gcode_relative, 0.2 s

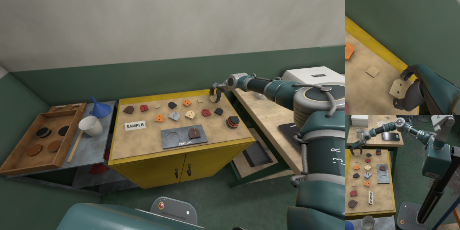R 748 -143 35, 0 0 -100, 92 39 0, 60, tips 15 11 125, 23 86 126, 6 84 125, -10 40 66, -21 40 59. Base. Head 12 51. Camera 130 12 557, 62 13 -78, 20 -98 0

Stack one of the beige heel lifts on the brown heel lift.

G91 G1 X-1.0 Y0.3 Z-4.9 A0.0 B0.0 C0.0 S55.6
M100 (thumb) -0.7 -3.1 0.9
M100 (index) -0.1 -0.2 0.7
M100 (middle) 0.0 -1.7 0.9
M100 (ring) -0.3 0.0 1.5
M100 (little) 0.0 -0.9 1.2
